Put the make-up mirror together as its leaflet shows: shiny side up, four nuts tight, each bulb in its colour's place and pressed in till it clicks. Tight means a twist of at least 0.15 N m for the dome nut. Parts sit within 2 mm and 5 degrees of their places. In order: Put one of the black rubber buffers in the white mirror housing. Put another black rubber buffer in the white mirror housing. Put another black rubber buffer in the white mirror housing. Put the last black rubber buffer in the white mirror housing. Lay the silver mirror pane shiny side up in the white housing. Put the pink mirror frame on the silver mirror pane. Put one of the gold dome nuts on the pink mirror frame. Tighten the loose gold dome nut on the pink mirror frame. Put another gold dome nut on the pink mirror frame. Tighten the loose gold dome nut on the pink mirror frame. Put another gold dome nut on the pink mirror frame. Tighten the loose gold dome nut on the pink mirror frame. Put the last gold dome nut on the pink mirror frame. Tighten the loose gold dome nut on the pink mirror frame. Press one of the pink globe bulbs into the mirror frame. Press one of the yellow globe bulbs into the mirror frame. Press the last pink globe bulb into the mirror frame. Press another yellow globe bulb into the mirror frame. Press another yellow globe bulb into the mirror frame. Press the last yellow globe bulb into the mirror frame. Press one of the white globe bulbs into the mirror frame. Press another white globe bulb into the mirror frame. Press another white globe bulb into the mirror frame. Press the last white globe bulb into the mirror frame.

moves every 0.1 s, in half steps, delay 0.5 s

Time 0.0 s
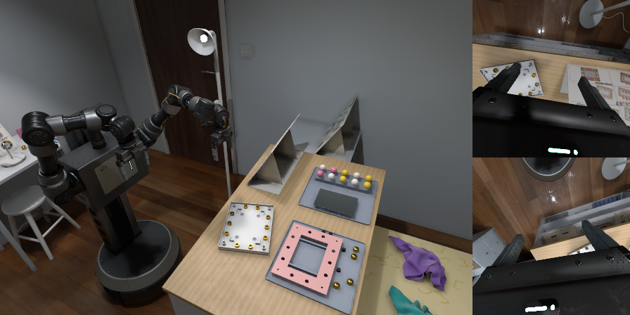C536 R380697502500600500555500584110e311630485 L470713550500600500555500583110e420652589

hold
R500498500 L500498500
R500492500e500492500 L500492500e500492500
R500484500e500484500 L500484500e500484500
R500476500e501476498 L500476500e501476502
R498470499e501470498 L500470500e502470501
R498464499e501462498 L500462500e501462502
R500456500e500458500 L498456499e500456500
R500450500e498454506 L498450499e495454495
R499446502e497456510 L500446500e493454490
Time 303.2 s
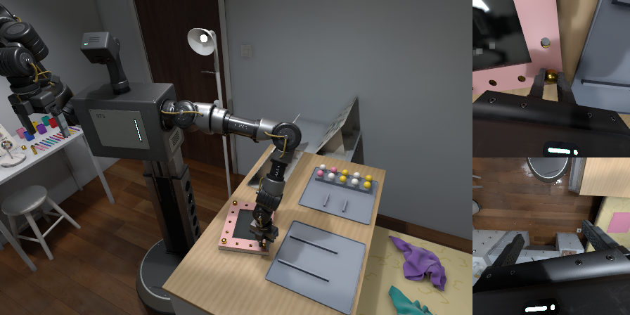C536 R352612441500600500598500479110e311544498 L512769453500600500569500428022e535645475

L498498501500618500500
L498498501500616500500e500498494
L498498501500616500500
L498498501500614500500
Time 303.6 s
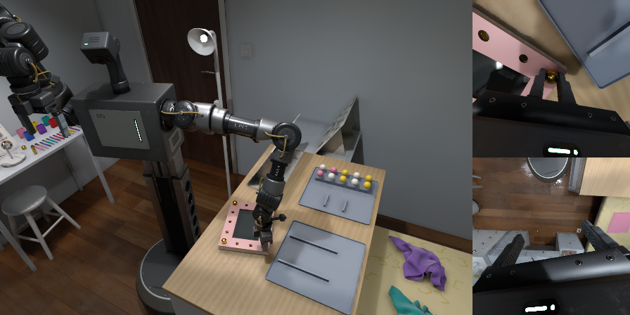C536 R352612441500600500598500479110e311544498 L512769453500600500504500400022e535645475

L498498501500616500500
L498498501500618500500
L498498501500616500500
L499498502500616500500
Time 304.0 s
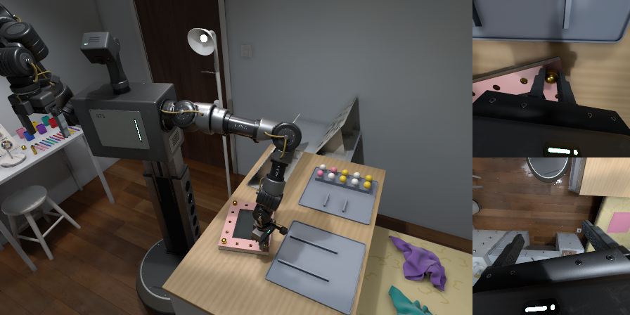C536 R352612441500600500598500479110e311544498 L512769453500600500421500438022e535645475

L499498502500616500500
L499498502500616500500
L499498502500616500500
L499498502500616500500
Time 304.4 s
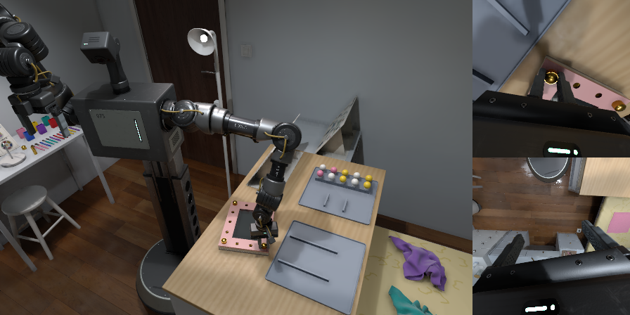C536 R352612441500600500598500479110e310544498 L512769453500600500400500507022e535645475

L500498500500608500500
L500498500500570500500
L500498500500528500515
L500498500500504500511
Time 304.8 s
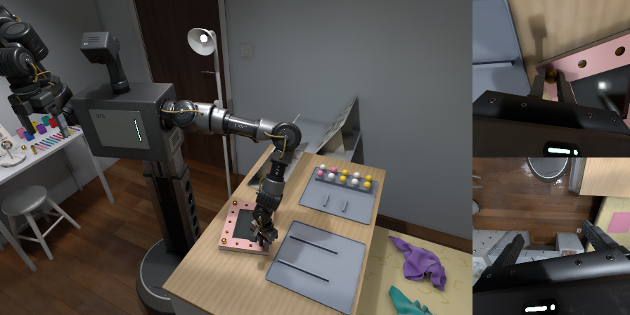C536 R352612441500600500598500479110e311544498 L512769453500600500446500584022e535645475

hold
hold
hold
hold
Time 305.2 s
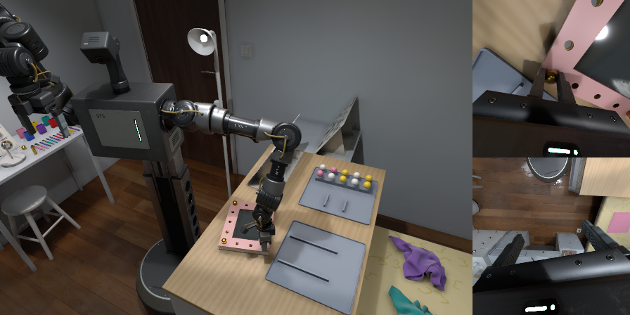C536 R352612441500600500598500479110e311544498 L512769453500600500495500600022e535645475

hold
hold
L500500500500458500500
L500500500500414500500
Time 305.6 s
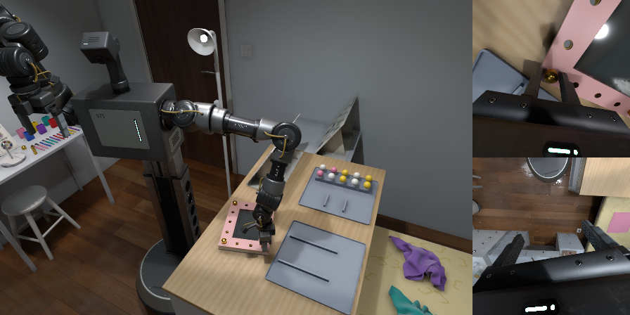C536 R352612441500600500598500479110e310544498 L512769453500600500495500600033e535645475

L499500502500392500500
L499498502501392498500
L500498500501390498500
L498500499500392500500
L498500499500392500500
L500500500500392500500
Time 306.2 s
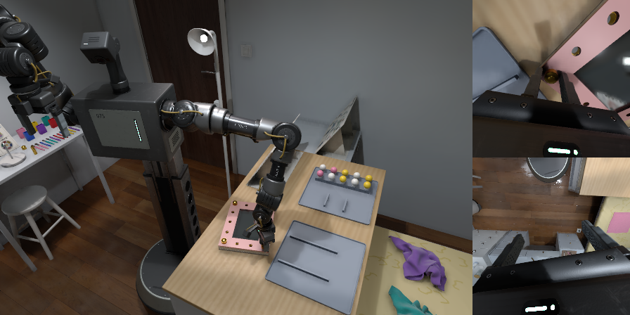C536 R352612441500600500598500479110e310544498 L512769453500600500449500586033e535645475

L500500500498392499500
L500500500500392500500
L500498500500390500500
L500500500500390500500
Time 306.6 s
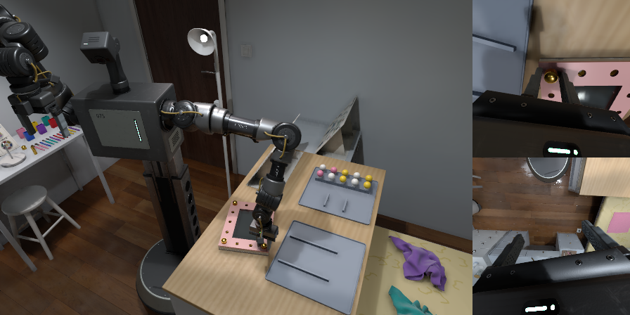C536 R352612441500600500598500479110e310544498 L512769453500600500403500524033e535645475

L499500502500392500500
L498500499500392500500
L500498500501392498500
L500500500501392498500
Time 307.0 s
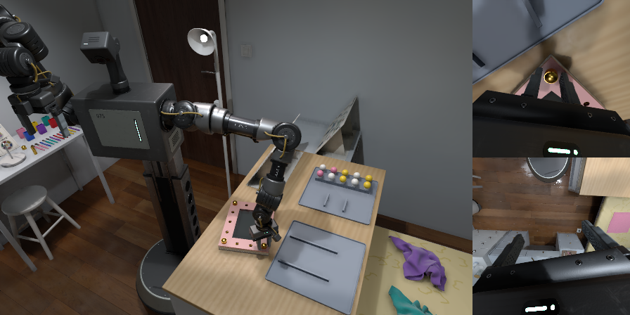C536 R352612441500600500598500479110e310544498 L512769453500600500414500448033e535645475

L500500500500392500500
L500500500500392500500
L500500500500390500500
L498500499500390500500
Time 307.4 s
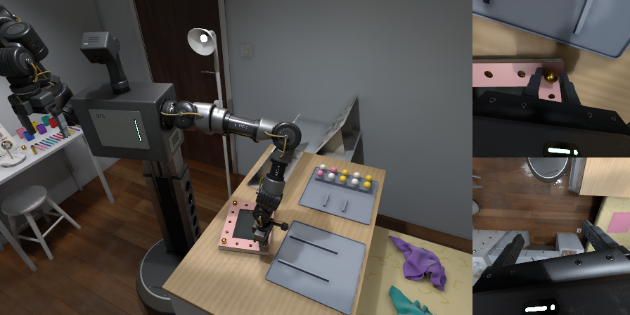C536 R352612441500600500598500479110e310544498 L512769453500600500476500403033e535645475

L500498500500392500500
L499498502500392500500
L500500500500392500500
L500500500500400500500
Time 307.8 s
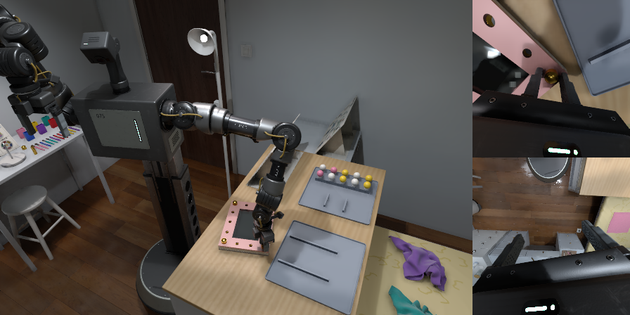C536 R352612441500600500598500479110e310544498 L512769453500600500543500410033e535645476

L500500500500434500500
L500500500500474500500
hold
hold
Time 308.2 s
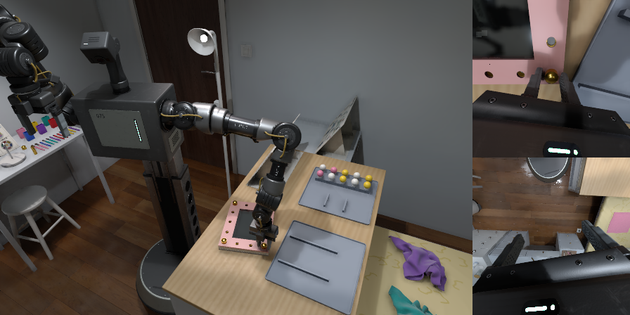C536 R352612441500600500598500479110e310544498 L512769453500600500597500475033e535645476

L499498502500500500479
hold
L500500500
hold
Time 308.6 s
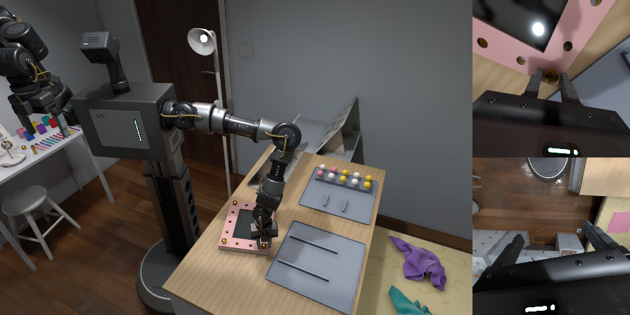C536 R352612441500600500598500479110e310544498 L512769453500600500600500505033e535646476

hold
hold
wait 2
L498500499500546500500
L498500499500590500500
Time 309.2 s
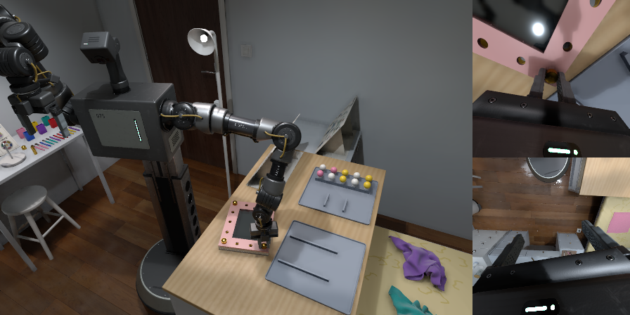C536 R352612441500600500598500479110e310544498 L512769453500600500600500505022e535645476

L498500499500608500500
L498500499500610500500
L498500499500610500500
L498500499500610500500
L498500499500610500500
L498500499500612500500
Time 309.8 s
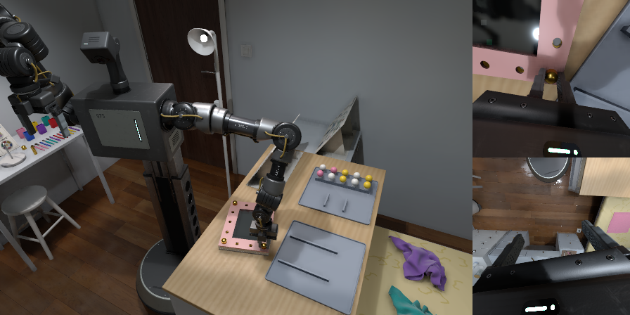C536 R352612441500600500598500479110e311544498 L512769453500600500590500456022e535645476

L498500499500610500500
L498500501500610500500
L498500501500610500500
L498500501500612500500
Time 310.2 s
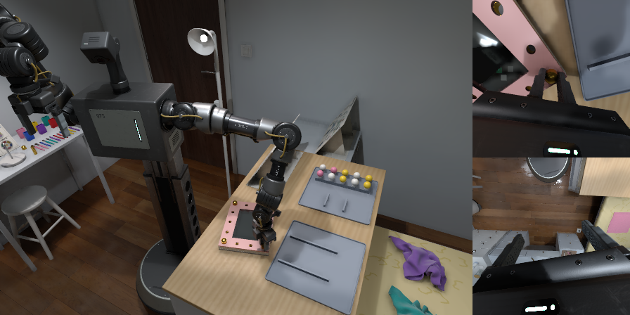C536 R352612441500600500598500479110e311544498 L512769453500600500540500408022e535646476

L498500501500612500500
L498500501502612501500
L498500501502610501500
L498500501500612500500
